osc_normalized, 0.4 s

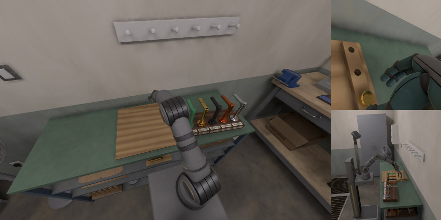R 597 -23 68, 0 0 -100, 56 -83 0, 42, tips 13 12 105, 18 67 106, 4 67 105. Base. Camera 17 138 689, 65 -18 -73, -26 -97 0

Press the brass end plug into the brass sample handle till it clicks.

[0.005, -0.004, -0.070, 0.000, 0.000, 0.000, 0.13, -0.001, 0.031, 0.000, -0.006, -0.029, 0.000, 0.000, -0.025, 0.000, 0.000, 0.000, 0.000]
